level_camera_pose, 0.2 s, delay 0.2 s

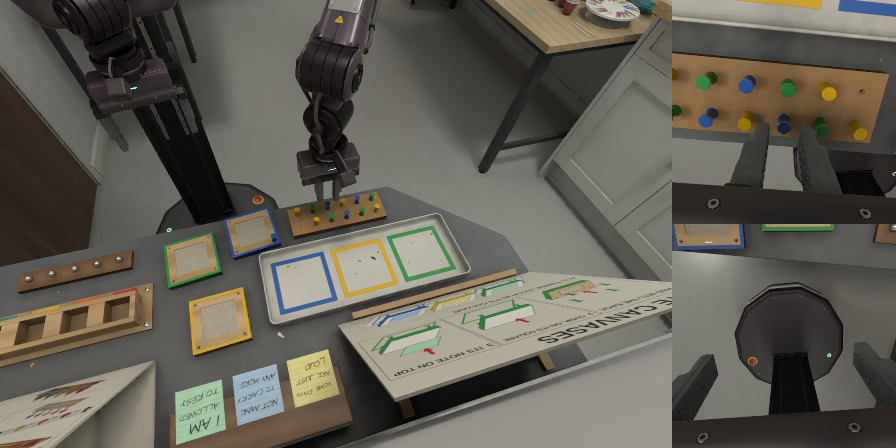R -312 419 478, 0 100 0, -90 0 -43, 110. L -4 558 451, 0 100 0, -96 0 -28, 23. Base. Camera 1415, 2 83 56, 100 -2 0
R422605369500600500410500457110 L499639363500600500404500472023 B500500500

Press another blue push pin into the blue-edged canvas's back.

L499644363500600500404500472023
